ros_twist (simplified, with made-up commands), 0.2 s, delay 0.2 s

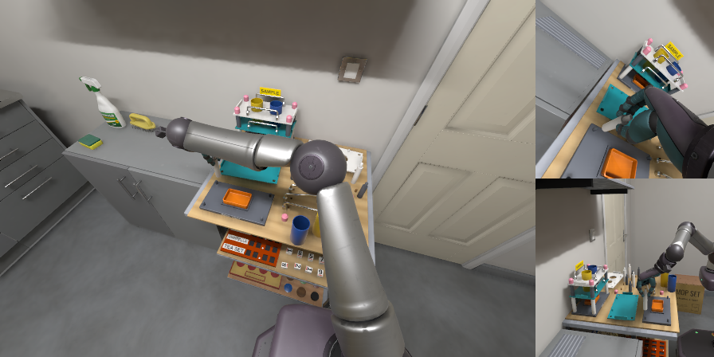R 498 519 993, 4 -1 -100, 100 0 4, 10, tips 14 31 124, 25 56 125, 5 56 125, -10 43 56, -22 42 51. Base. Camera 17 179 1517, 64 19 -75, 28 -96 0

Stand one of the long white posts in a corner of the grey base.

twist: {linear: {x: 0.000, y: 0.002, z: -0.010}, angular: {x: 0.00, y: 0.00, z: 0.00}}
gripper: {position: 0.000}
thumb: {thumb_x: 0.000, thumb_y: 0.000, thumb_z: 0.000}
index: {index_x: 0.000, index_y: 0.000, index_z: 0.000}
middle: {middle_x: 0.000, middle_y: 0.000, middle_z: 0.000}
ring: {ring_x: 0.000, ring_y: 0.000, ring_z: 0.000}
little: {little_x: 0.000, little_y: 0.000, little_z: 0.000}
cmd_vel: {linear: {x: 0.000, y: 0.000}, angular: {z: 0.00}}
